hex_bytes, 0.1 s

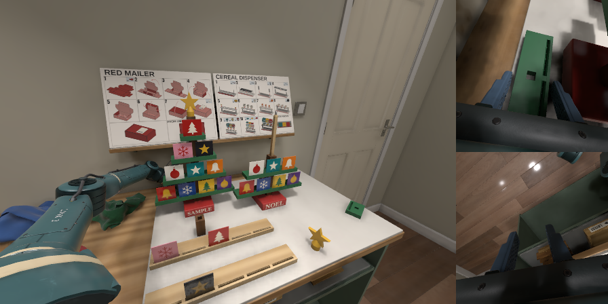R 427 327 10, -1 98 18, -100 -1 1, 42. L -195 438 648, 70 67 25, 33 0 -94, 60. Base. Head 31 20. Camera 467, 0 34 94, 100 0 0

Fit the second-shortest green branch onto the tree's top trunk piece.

8008008008008008009EF7FA7FD7FF800800800D0C800800800800800
